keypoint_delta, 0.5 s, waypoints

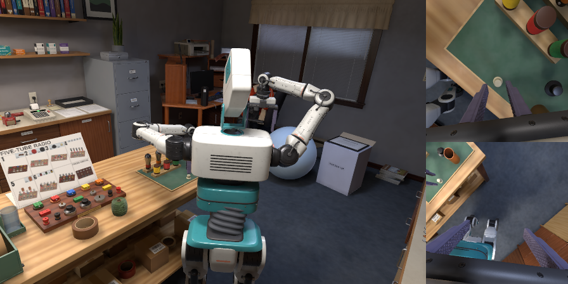R 269 478 1415, 0 100 0, 100 0 -5, 128. L -107 813 1549, 0 100 -1, -20 1 98, 42. Base. Camera 884, 2 37 93, 100 -5 0

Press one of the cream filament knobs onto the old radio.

R499500499500500501500500501 L502517502499499501500500501 B500500500
